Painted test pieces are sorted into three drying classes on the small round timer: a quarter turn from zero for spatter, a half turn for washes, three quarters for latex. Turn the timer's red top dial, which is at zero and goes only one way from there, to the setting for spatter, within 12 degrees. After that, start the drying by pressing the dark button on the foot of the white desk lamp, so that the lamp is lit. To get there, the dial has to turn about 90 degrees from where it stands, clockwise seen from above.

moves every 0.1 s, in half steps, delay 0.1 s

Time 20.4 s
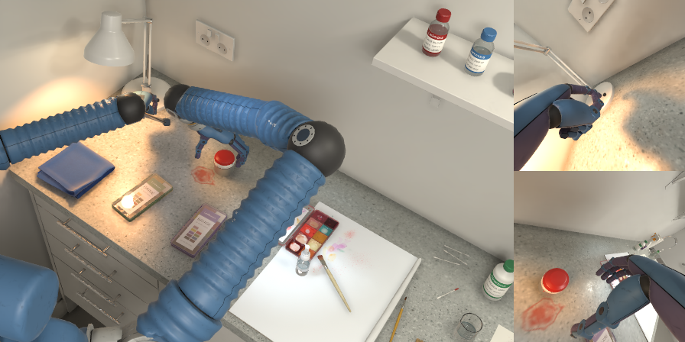C548 R494818550501600501600499496100t515484642i523598642m506599642r490599638e543716464 L439830593501598521497521402000t535410607i529382642m505469568r491471561e333785488

Lt494552536i496504500m500492541r500504522
Lt488582536i495506500m500455568r498476563
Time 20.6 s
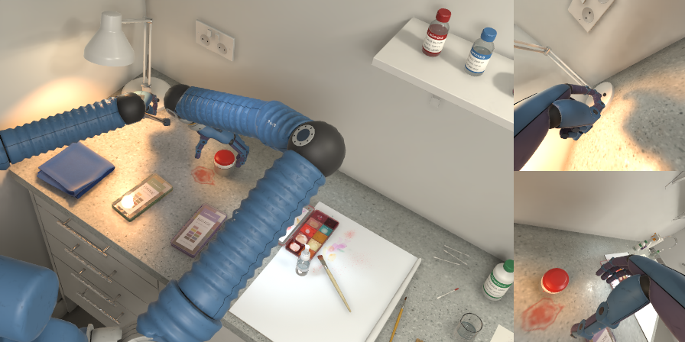C548 R494818550501600501600499496100t515484642i523598642m506599642r490599638e543716464 L439830593501598521497521402000t534418616i529383642m505470573r491472563e333785488

Lt482597515i495505500m501428561r498431571
Lt486564500r499416549
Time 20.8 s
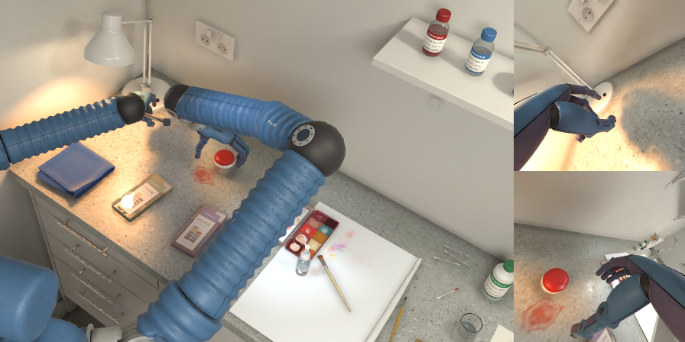C548 R495818550501600501600499496100t515484642i523598642m506599642r490599638e543716464 L439830593501598521497521402041t527473646i525387642m505447626r490467608e333785488

Lt492536493i499501500
Lt497514496m500483500
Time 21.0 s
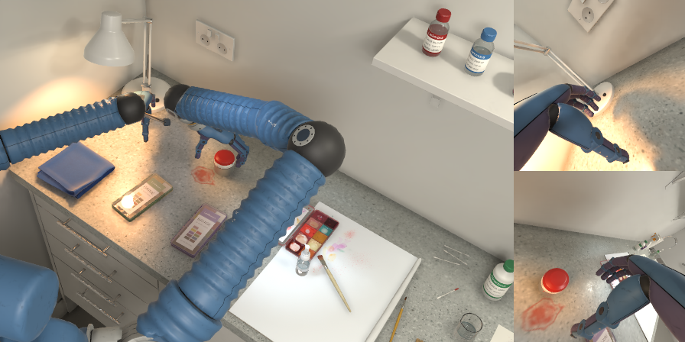C548 R495818550501600501600499496100t515484642i523598642m506599642r490599638e543716464 L439830593501598521497521402108t517518642i523389642m506402643r489402639e333785488

Lr500493498
Lt499503499
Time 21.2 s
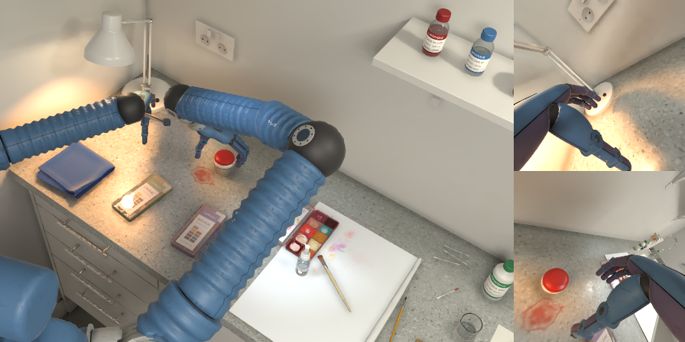C548 R495818550501600501600499496100t515484642i523598642m506599642r490599638e543716464 L439830593501598521497521402116t516525640i523389642m506394643r490391638e333785488

hold
Lt500501500r500499500
